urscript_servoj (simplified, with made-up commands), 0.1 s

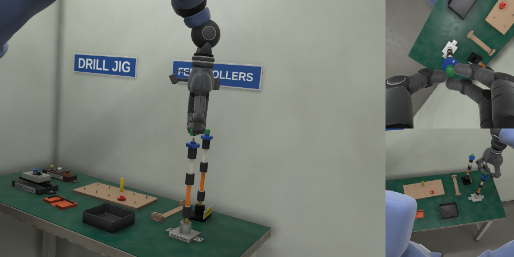R joints 139 32 -126 115 -67 34 101, 678 -170 294, 0 1 -100, 41 91 0, 4, tips 0 -16 158, 15 17 160, -15 4 159. Torso joints 555. Camera 221 -1060 441, 44 89 -13, 90 -43 9
servoj([2.4242, 0.5567, -2.2032, 1.9993, -1.1647, 0.5857, 1.7610])
rq_move(249)
set_thumb([0.000, -0.016, 0.158])
set_index([0.015, 0.017, 0.160])
set_middle([-0.015, 0.004, 0.159])
set_torso([0.555])

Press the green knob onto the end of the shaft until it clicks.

servoj([2.4154, 0.5565, -2.2040, 1.9981, -1.1617, 0.5787, 1.7613])
rq_move(255)
set_thumb([0.000, -0.014, 0.156])
set_index([0.015, 0.012, 0.158])
set_middle([-0.015, 0.004, 0.158])
